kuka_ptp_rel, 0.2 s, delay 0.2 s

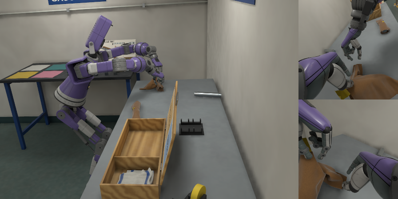R joints 133 21 -109 89 -107 43 -106, 604 58 931, -7 30 -95, 98 21 -1, 14, tips 15 26 124, 15 67 125, 7 43 75, -10 40 66. L joints 128 52 -93 91 107 -57 -13, 577 164 973, -7 -5 -100, -64 77 0, 5, tips 15 -33 125, 15 -61 125, 6 -44 75, -10 -41 66. Torso joints 365. Base. Camera 795 -2041 1628, -12 92 -37, 99 11 -6

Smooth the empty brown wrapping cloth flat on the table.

R: PTP_REL {A1 -1.18, A2 -1.21, A3 0.45, A4 -1.37, A5 0.14, A6 -1.17, A7 -0.76}
R: GRIP(14.3)
L: GRIP(4.2)
